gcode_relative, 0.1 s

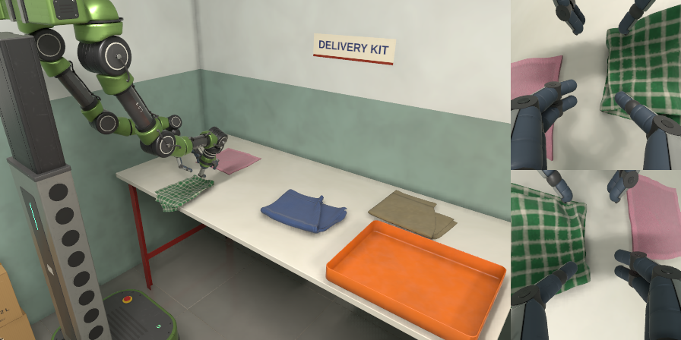R 597 -55 879, 39 47 -79, 89 1 45, 48, tips 0 -33 145, 12 32 147, -12 32 147. L 597 51 880, 39 -50 -78, -89 0 -45, 48, tips 0 33 145, 12 -32 147, -12 -32 147. Base. Camera -529 -1392 1704, 67 61 -43, 67 -75 -2

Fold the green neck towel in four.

T1 G91 G1 X0.1 Y0.2 Z3.0 A0.0 B0.0 C0.0 S47.5
T2 G91 G1 X0.3 Y0.0 Z2.2 A-0.4 B-0.2 C0.0 S48.3
